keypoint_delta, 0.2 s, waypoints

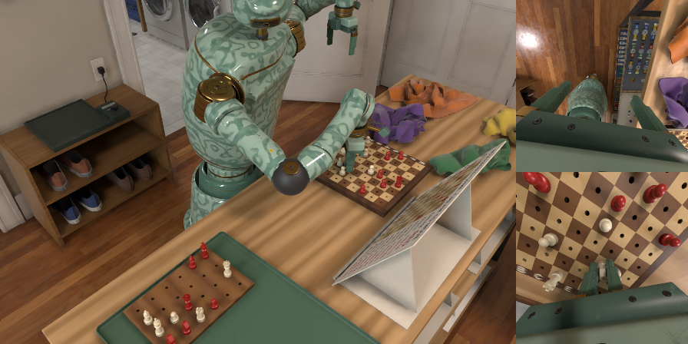R 250 817 1005, 0 100 -1, 0 -1 -100, 16. L 294 683 1559, 0 100 0, 56 -1 -83, 110. Base. Camera 1630, -2 64 77, 100 3 0

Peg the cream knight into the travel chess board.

R500502500499500484499501516 L500500500
